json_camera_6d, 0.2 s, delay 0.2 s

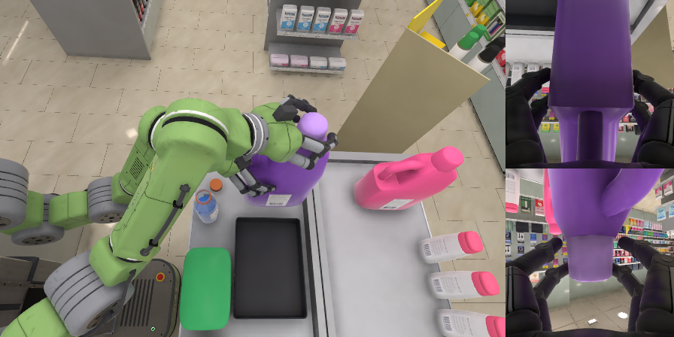R 112 -72 491, 72 -14 68, -48 -81 34, 68, tips 20 -41 146, 18 43 147, -18 28 146, -18 -33 146. L 28 0 638, 73 27 62, -3 -91 42, 91, tips 19 55 147, 18 -53 147, -18 -53 146, -18 54 146. Camera 799, 7 -43 -90
{"right": {"position": [0.112, -0.072, 0.491], "rotation": [-0.501, 0.568, 0.653, -0.475, -0.811, 0.340], "gripper": 0.068, "thumb": [0.020, -0.041, 0.146], "index": [0.018, 0.043, 0.147], "middle": [-0.018, 0.028, 0.146], "ring": [-0.018, -0.033, 0.146]}, "left": {"position": [0.028, 0.000, 0.638], "rotation": [-0.678, 0.329, 0.657, -0.032, -0.906, 0.422], "gripper": 0.091, "thumb": [0.019, 0.055, 0.147], "index": [0.018, -0.053, 0.147], "middle": [-0.018, -0.053, 0.146], "ring": [-0.018, 0.054, 0.146]}}

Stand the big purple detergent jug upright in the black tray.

{"right": {"position": [0.110, -0.012, 0.452], "rotation": [-0.490, 0.573, 0.657, -0.487, -0.805, 0.339], "gripper": 0.053, "thumb": [0.019, -0.005, 0.135], "index": [0.018, -0.009, 0.127], "middle": [-0.018, -0.019, 0.120], "ring": [-0.018, 0.014, 0.123]}, "left": {"position": [0.026, 0.059, 0.601], "rotation": [-0.675, 0.326, 0.662, -0.014, -0.903, 0.430], "gripper": 0.076, "thumb": [0.018, 0.015, 0.141], "index": [0.018, 0.004, 0.132], "middle": [-0.018, 0.005, 0.131], "ring": [-0.018, -0.004, 0.132]}}
